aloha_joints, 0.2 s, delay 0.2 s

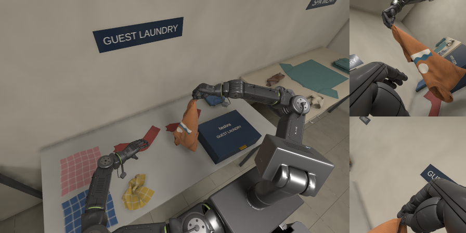R joints 123 55 -100 111 92 -33 23, 541 -89 551, 37 36 -86, 62 59 52, 0, tips 11 37 104, 18 40 105, 3 42 106, -11 38 102, -23 39 92. L joints 83 72 -95 94 164 -51 -91, 505 238 327, 16 -56 -81, -22 79 -58, 81, tips 13 10 103, 18 -89 104, 3 -90 105, -11 -90 102, -24 -88 86. Torso joints 833. Base. Camera 86 314 1116, 54 -34 -77, -49 -87 5
[1.448, 1.262, -1.656, 1.634, 2.856, -0.894, -1.591, 1.00, 0.013, 0.010, 0.103, 0.018, -0.089, 0.104, 0.003, -0.090, 0.105, -0.011, -0.090, 0.102, -0.024, -0.088, 0.086, 2.140, 0.953, -1.745, 1.938, 1.602, -0.576, 0.409, 0.00, 0.011, 0.037, 0.104, 0.018, 0.040, 0.105, 0.003, 0.042, 0.106, -0.011, 0.038, 0.102, -0.023, 0.039, 0.092, 0.833, 0.000, 0.000, 0.000]

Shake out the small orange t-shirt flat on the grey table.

[1.318, 1.248, -1.514, 1.640, 2.892, -0.895, -1.623, 1.00, 0.013, 0.010, 0.103, 0.018, -0.089, 0.104, 0.003, -0.090, 0.105, -0.011, -0.090, 0.102, -0.024, -0.088, 0.086, 1.995, 0.960, -1.539, 1.780, 2.081, -0.670, -0.178, 0.00, 0.020, 0.078, 0.072, 0.015, 0.015, 0.089, 0.005, 0.026, 0.097, -0.011, 0.039, 0.102, -0.023, 0.040, 0.092, 0.833, 0.000, 0.000, 0.000]
